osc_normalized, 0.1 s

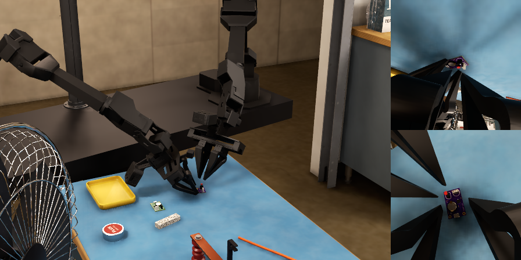R 443 6 12, 22 52 -83, 90 -44 -3, 38. L 445 37 40, 20 -60 -78, 95 32 -1, 14. Camera 1478 -709 698, -75 53 -39, 58 82 0

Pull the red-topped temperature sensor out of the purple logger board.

[0.007, -0.003, -0.001, 0.000, -0.005, -0.002, 0.09, 0.000, 0.000, 0.000, 0.000, 0.000, 0.000, 0.58]
